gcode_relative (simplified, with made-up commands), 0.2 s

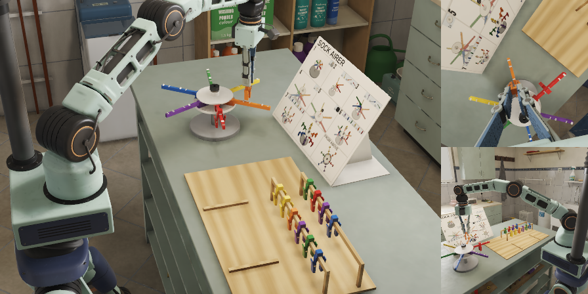R 586 375 1053, -1 1 -100, -62 -79 0, 14. Base. Camera 3 -1293 1980, 24 80 -55, 96 -28 0

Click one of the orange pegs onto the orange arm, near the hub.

G91 G1 X0.5 Y0.0 Z-0.4 A0.0 B0.0 C0.0 S0.2
